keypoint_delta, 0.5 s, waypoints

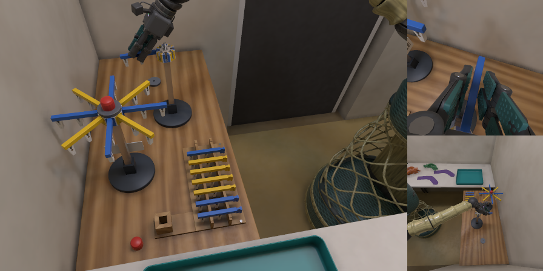R -203 485 755, -60 79 -11, -18 1 98, 21. Base. Camera 1497, 0 76 65, 100 0 0

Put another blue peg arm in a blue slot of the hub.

R528448476498498500498498500 B500500500
